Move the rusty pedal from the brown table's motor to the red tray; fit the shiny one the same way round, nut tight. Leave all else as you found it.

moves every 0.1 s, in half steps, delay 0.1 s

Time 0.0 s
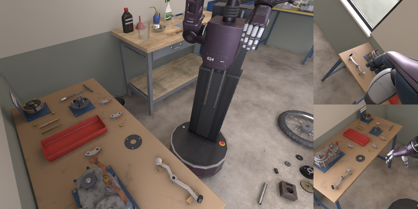C542 R586559395500600500446500416080t513490603i518589604m503590605r489590602l476588586e541505449

hold
R502494499
R502480499e500482500
R500462500e500464500
R500452500e500452500
R502454499e500452500
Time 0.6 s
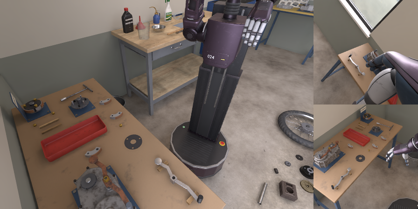C542 R586554394500600500446500416080t513490603i518589604m503590605r489590602l476588586e541502449

R502462499e502456499
R502478499e502472499
hold
hold
R500500500
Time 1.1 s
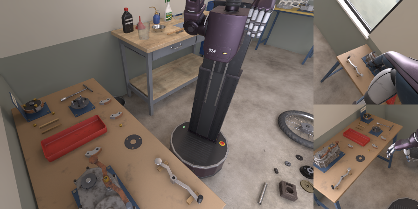C542 R586548394500600500446500416080t513490603i518589604m503590605r489590602l476588586e541494449

hold
hold
B502501499
B508504496
B518509492
B528514487
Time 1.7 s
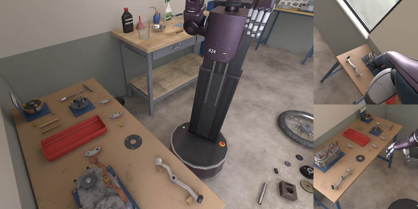C542 R586548394500600499446500416080t513490603i518589604m503590605r489590602l476588586e541494448

B537519482
B546523479
B553526475
B557527473
B560529472
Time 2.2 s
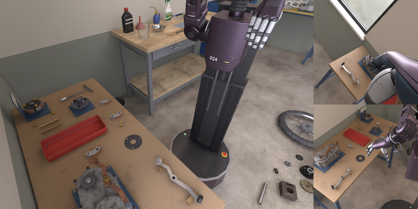C542 R577548368500600500440500420080t513490603i518589604m503590605r489590602l476588586e536494429

B563531471
B563530471
B560529472
B557528473
B550524476
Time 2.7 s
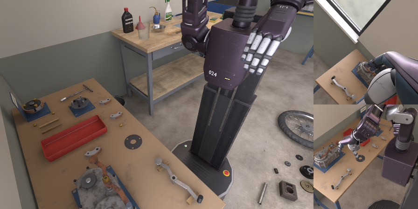C542 R561548335500600500432500427080t513490603i518589604m503590605r489590602l476588586e527494400

B543521480
B534517484
B525513488
B515508493
hold
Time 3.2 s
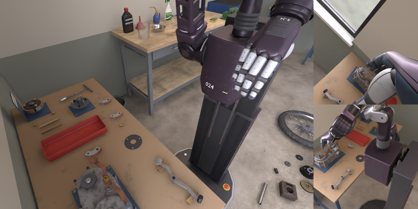C542 R550548316500600500427500431080t513490603i518589604m503590605r489590602l476588586e520494382

hold
hold
hold
hold
hold
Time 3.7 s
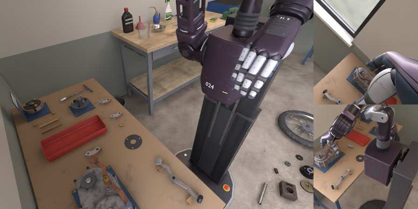C542 R550548316500600500427500431080t513490603i518589604m503590605r489590602l476588586e519494380

hold
hold
hold
Ri499500500m500492500r500497501
Ri497500500m500471494r500480500l501490505
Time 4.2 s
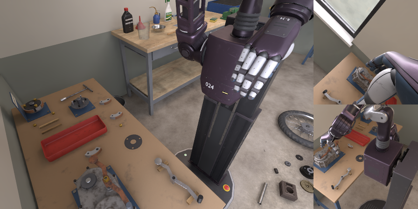C542 R550548316500600500427500431080t513490603i518589604m503589605r489590602l476588586e519494380

Ri496500500m501453476r501451484l504464503
Ri496500500m502457464r502449462l506447484
Rm502476467r502466457l505456462
Rm501492481r501490468l502480462
Rm500498492
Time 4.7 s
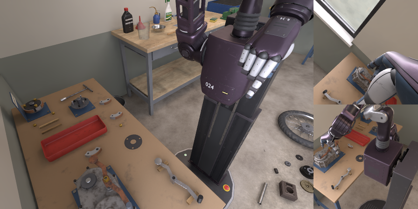C542 R550548316500600500427500431060t513490603i513588604m505537569r491534564l482532564e519494380

Rm500499495r500500496l500501493
R497504499500502500500t500508501i500492501r500500498l501500497
R485514497500510500500t500511501i500488501m500500498e510496508
R473524497500516500500t500515501i500488501e516492511
R463532496500522500500t500512500i500493499e512494509
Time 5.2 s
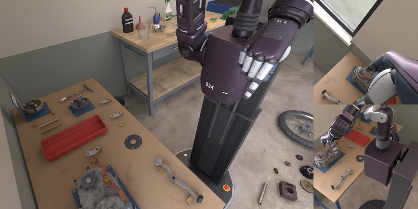C542 R548550316500600500425500434046t513498604i513577607m505536563r491534556l482532550e519494381

R459534496498524501500t500512500i500493499
R456536496498526501500t500513500i500491499
R458536495498526501500t500512500i500489500
R459538496500526500500t500510500i500488500e481512479
R459536496500526500500t500499500i500497500e473516474
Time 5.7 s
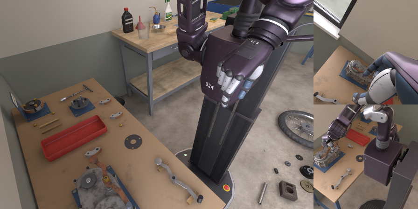C542 R538558315500600499413499451021t513516605i513564605m505536563r491534555l482532550e520493380

R456536496500526500500t500509498i501488498m500500499r500500499l500501499e471516475
R456536496498526501500t500503500i500496500m500501500r501500500l500501500e471518475
R457538497498524501500e470522473
R459536496498524501500t501508498i501493498m500500499r500501500e474520476
R459536496500526500500t499500500i500501500m500499500r499500500e481518479
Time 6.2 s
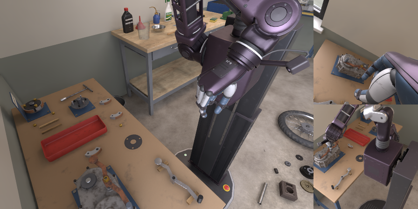C542 R527567314500600498405499470012t513522604i513556605m505537562r492534555l482533550e514498374

R457536497500526500500t499499500i499502500m500499500
R456538496500526500500m500500501
R454538497498526501500t500498501
R451542496498528501500
R447546496498532501500
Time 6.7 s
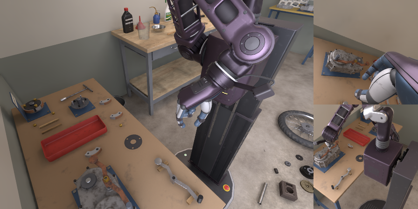C542 R516576314500600498400499491012t512522604i513556605m505536563r491534555l482533550e509502369

R440550493498534501500e473532470
R433556493498538501500e466538466
R427562494498540501500
R421566495498540501500
R418570495498542501500
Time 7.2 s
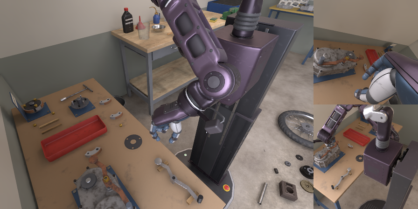C542 R500589312499600497402499522012t512522605i513557605m505536563r491534555l482533550e503510362

R417570493498542501500
R415572494498542501500
R414574495498542501500
R414574495498542501500
R415572494498542501500
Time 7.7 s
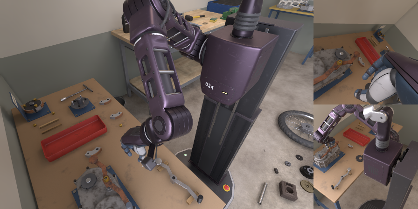C542 R479607311498600497416500554012t512522605i513557605m505536563r491534555l482533550e493524355

R418568495498540501500e476576475
R427562494498536501500e485568479
R444546496498528501500e493554481
R465530495498518501500e498538485
R485514497499508503500
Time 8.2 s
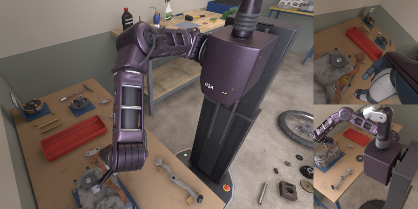C542 R462622310497600497435500576012t512522605i513557605m505536563r491534555l482533550e488541350

hold
hold
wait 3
R504498500
R505498501
hold
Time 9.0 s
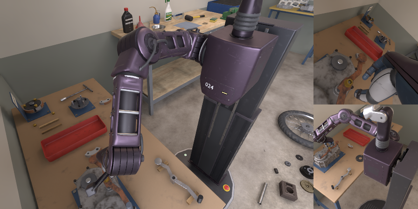C542 R460623309496600497437500577012t512522605i513557605m505536563r491534555l482533550e488544348

hold
hold
R495508499
R488518495
R482530492
R482536492t500506500i500496501
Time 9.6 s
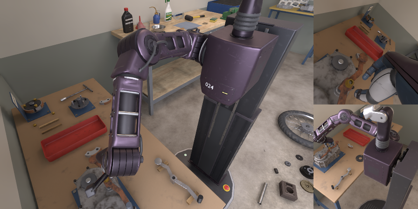C542 R459624309496600497437500577012t512522605i513557605m505536563r491534555l482533550e488545348

R487534494
R495526499t500506500i500495500
Rt500506500i501492500
R503504501t500505500i501493500
Rt500502499i500497499
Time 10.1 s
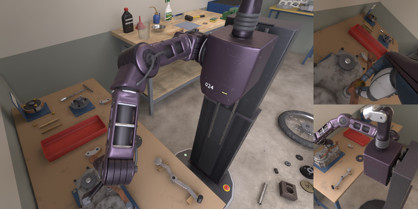C542 R456631308496600497437500577003t513528605i513552606m505536563r491534555l482533550e487552347

R503500501500494500500t501508497i501492497m500500499l500500499e491502508
R501502502500454500500t501513495i502487494m500500497r500500497l500500498e469486530
R501500502500410500500t502516494i503484493e447470556
R501498502499382498500m500500497l501500498e431470580
R500498500499374498500t501516494m500500497r500500498l501501498e423488594
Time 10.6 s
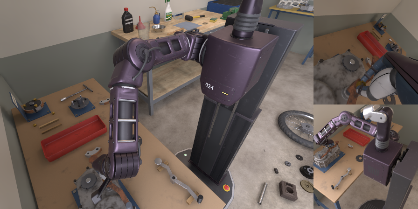C542 R456632308497600497418499558001t513529605i513549605m505537560r491534553l482533548e482550352

R502500499499372498500r500500498e415516612
R502500499497372499500i502486495m500500497r500500498l500500498e417542623
R500498500497374499500e429550625
R499498498498376501500i503485495m500500497r500500498l500500498
R499498498498380501500e469522585
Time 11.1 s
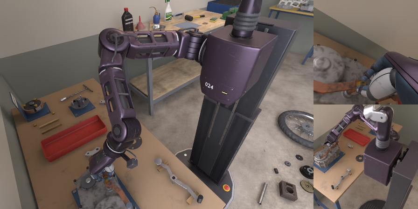C542 R456632308503600496409501459001t513530604i513550605m505537557r491534551l482534546e464553377

R502500499500388500500
R499498498497414499500i502485494m500500498r500501498l500501498
R499498498497448499500t502515495m500501498l500500499
R502500499498498501500t501507498i500493498m500500499r500500499e494522510
R502500499500548500500t500501500i500501500m500500501r500499501l500500501e492544514
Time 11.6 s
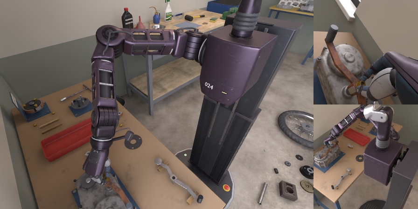C542 R456631308505600498466500406001t513529604i515549606m505537553r492534548l482535543e460554389

R502500499500586500500t500498499i500503500l500500501
R500498500500610500500t501496500i500505500
R503498498501622502500t501495500i499506500m500499503r500500502l500500501
R505498497501628502500t501495500m500500505l500500502e532496407
R504500500501630502500t501498500i499502500m500500505r500501504l501499504e549468386
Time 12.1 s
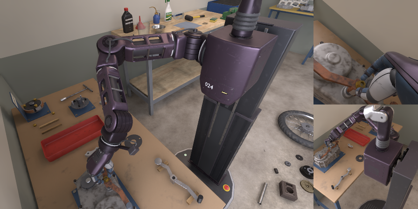C542 R456631308504600496417501445008t512525604i514554606m505537555r492533549l481534544e460562384

R503500501502630503500i499500500m500500505r500500503e567448377
R501498502502630503500t500506500i499494500m500500504r500500505l501499504e578456380
R504496502502632503500e593466381
R505496501502624503500i500493500e599482391
R505494497502588503500t500499500i501492499e581494420
